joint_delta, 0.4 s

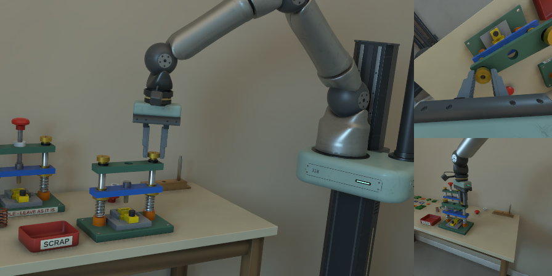R joints 14 42 -17 87 13 54 103, 568 -251 984, 0 0 -100, 68 -74 0, 29. Torso joints 580. Base. Camera 1639 655 1304, -80 -56 -19, -59 80 9

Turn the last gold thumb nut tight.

R469507453500540507690471
